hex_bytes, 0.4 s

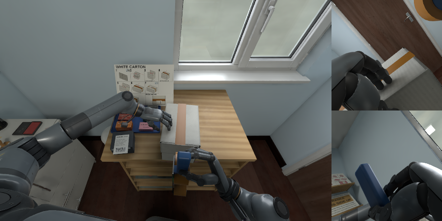R 54 409 157, -99 0 12, 10 -60 80, 12, tips 31 29 123, 25 63 125, 6 52 119, -14 62 119. L -14 575 402, 42 90 -5, -90 43 11, 45, tips 17 -16 124, 26 -78 125, 6 -77 124, -15 -78 121. Base. Camera 771, 0 74 67, 100 0 0

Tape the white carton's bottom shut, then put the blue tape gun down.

7C871A8027F97F46F4FFF7C57FA80B8057DA7F480081580D80B7FF810800800800800800800910800800800800800800800800800800800800800800800
